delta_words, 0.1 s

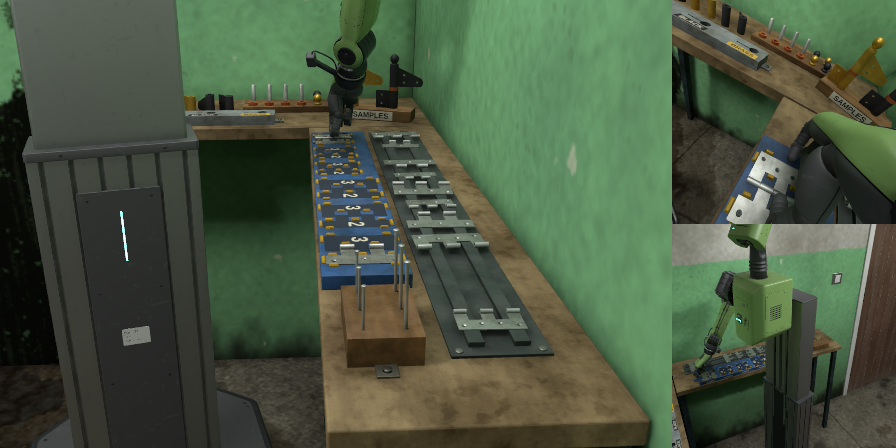R -8 385 1467, -13 98 -11, -3 11 99, 27, tips 16 18 107, 17 75 108, 6 44 67, -10 41 60. Base. Camera 406, 0 37 93, 100 0 0

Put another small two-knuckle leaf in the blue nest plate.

R left 1 tipaway 0 open 2t500498500i500502500m500499505r500499505 B500500500
